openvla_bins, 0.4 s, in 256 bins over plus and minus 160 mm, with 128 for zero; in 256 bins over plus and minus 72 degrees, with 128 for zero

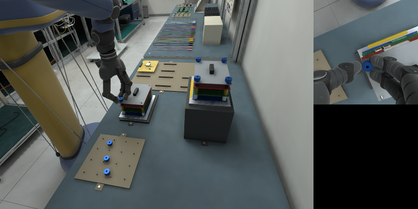R -162 -33 746, 8 78 63, 60 -54 59, 16, tips 0 -20 176, 15 18 178, -15 18 178. Base. Camera 538, -7 -78 -62

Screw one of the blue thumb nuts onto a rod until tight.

130 128 128 122 71 83 27 128 128 128 128 128 128 128 128 128 128 128 128
